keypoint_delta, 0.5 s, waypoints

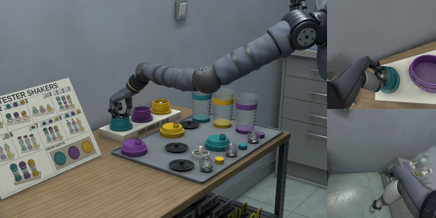R 569 289 2205, 0 100 0, -22 0 98, 96, tips 15 -12 123, 21 106 124, 4 106 125, -13 107 122, -28 104 102. L -165 665 1914, -1 100 0, 95 0 -30, 11, tips 15 -35 124, 24 -63 126, 6 -59 124, -10 -43 56, -22 -42 51. Base. Camera 738, 0 31 95, 100 0 0

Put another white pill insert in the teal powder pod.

R499500500 L502463465513501492493501509t500508501i499495500m500490502r500501502l500500503 B500500500
